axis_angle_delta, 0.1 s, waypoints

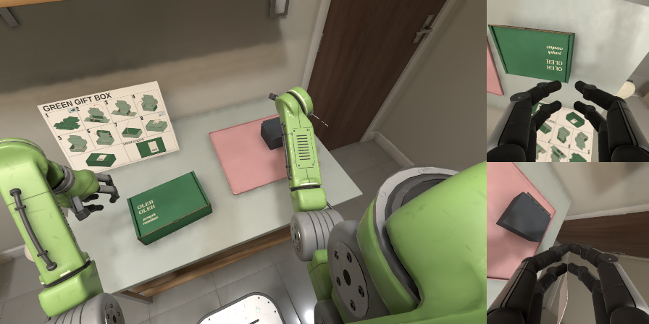R 609 -458 261, 57 -55 -61, 34 -52 78, 0, tips 18 -4 146, 18 9 146, -18 6 146, -18 -7 146. L 517 212 230, 23 -10 -97, -17 97 -15, 20, tips 19 18 147, 18 -18 146, -18 -18 146, -18 18 147. Base. Head -23 53. Camera 102 -30 774, 56 -24 -80, -39 -92 0

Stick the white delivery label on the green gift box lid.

right position: 1.7 4.0 -0.6; rotation: 0.22 -0.03 0.98 9.6; thumb: 0.0 0.3 -0.1; index: 0.0 -0.4 -0.2; middle: 0.0 -0.4 -0.2; ring: 0.0 0.4 -0.2
left position: 0.1 -0.1 -0.5; rotation: -0.04 0.95 -0.32 1.8; gripper: 2.0; thumb: 0.0 -0.1 0.0; index: 0.0 -0.1 0.0; middle: 0.0 0.0 0.0; ring: 0.0 0.0 0.0
base: 0.0 0.0 0.0
head: 0.6 0.1
